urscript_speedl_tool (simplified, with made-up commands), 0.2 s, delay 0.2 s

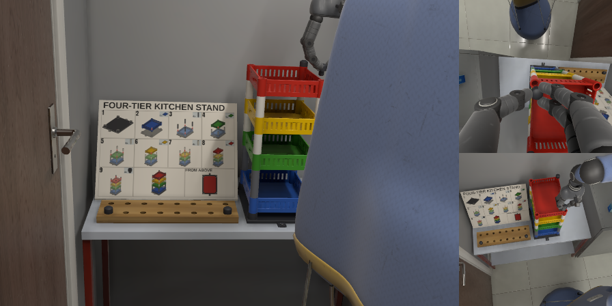R 251 198 1366, -6 100 -1, -99 -6 -9, 9, tips 0 -17 175, 15 15 177, -15 15 177. Camera 641, 2 31 95, 100 -5 0

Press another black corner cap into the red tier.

speedl(in_tool([0.019, -0.008, 0.010, 0.00, 0.00, 0.00]), a=5)
rq_move(255)
set_thumb([0.000, 0.000, 0.000])
set_index([0.000, 0.000, 0.000])
set_middle([0.000, 0.000, 0.000])
